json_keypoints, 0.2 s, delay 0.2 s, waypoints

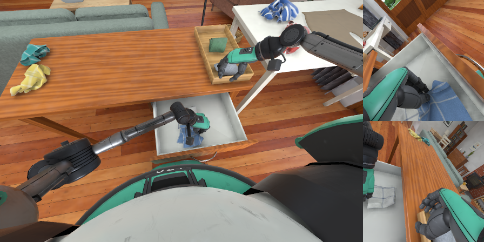R 467 -278 885, 5 5 -100, 58 81 7, 30, tips 15 24 124, 22 70 126, 4 70 125, -12 69 122, -28 72 110. L 308 -145 695, 0 5 -100, -1 100 5, 0, tips 16 -40 125, 21 -54 126, 4 -48 126, -13 -47 122, -28 -49 110. Base. Head -10 58. Camera 119 -12 1271, 41 -9 -91, -17 -98 2
{"right": {"points": [461.2, -283.9, 1004.9, 452.2, -298.5, 883.5, 481.3, -257.5, 886.9], "thumb": [14.9, 24.2, 124.1], "index": [21.6, 69.8, 126.0], "middle": [4.0, 69.6, 125.4], "ring": [-12.2, 69.5, 121.7], "little": [-27.8, 71.8, 109.6]}, "left": {"points": [308.0, -150.9, 814.7, 307.4, -135.1, 695.3, 307.6, -155.0, 694.3], "thumb": [16.1, -39.7, 125.3], "index": [20.7, -53.8, 126.3], "middle": [3.8, -47.6, 125.7], "ring": [-12.6, -46.8, 122.0], "little": [-28.0, -49.4, 109.6]}, "base": [0.0, 0.0, 0.000], "head": [-0.176, 1.013]}

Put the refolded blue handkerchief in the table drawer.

{"right": {"points": [461.5, -283.7, 1005.1, 452.3, -298.7, 883.7, 481.1, -256.8, 887.0], "thumb": [14.5, 24.3, 124.4], "index": [22.1, 69.8, 126.0], "ring": [-12.8, 70.0, 122.1], "little": [-28.1, 71.2, 109.4]}, "left": {"points": [308.7, -157.7, 808.3, 308.2, -144.1, 688.7, 308.2, -164.1, 688.1], "thumb": [17.6, -64.2, 115.0], "index": [19.8, -38.7, 120.1], "middle": [4.6, -39.9, 121.3], "ring": [-12.6, -47.5, 121.9], "little": [-27.7, -50.2, 109.6]}, "base": [0.0, -0.5, 0.000], "head": [-0.185, 1.007]}
